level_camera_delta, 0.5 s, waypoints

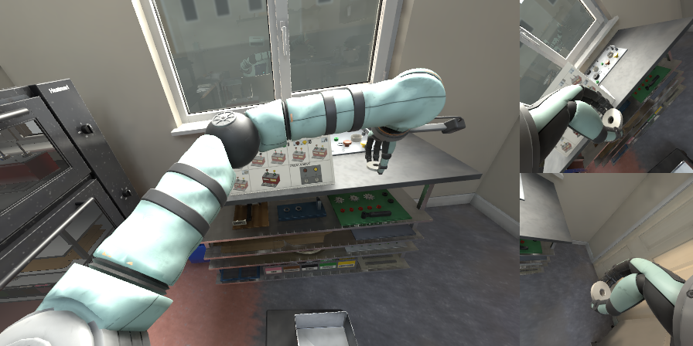R 568 177 252, 0 100 1, 83 0 55, 32, tips 12 16 104, 20 60 105, 5 61 105. L 247 278 420, 1 100 0, -9 0 -100, 32, tips 14 -14 105, 20 -58 105, 5 -59 105. Base. Head 38 23. Camera 499, -7 54 84, 99 13 0

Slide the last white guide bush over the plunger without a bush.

R501500500500500500485t501517496i499492498m501492498 L501500500500500500485t502483497i500508498m500508497 B458581463 E500500
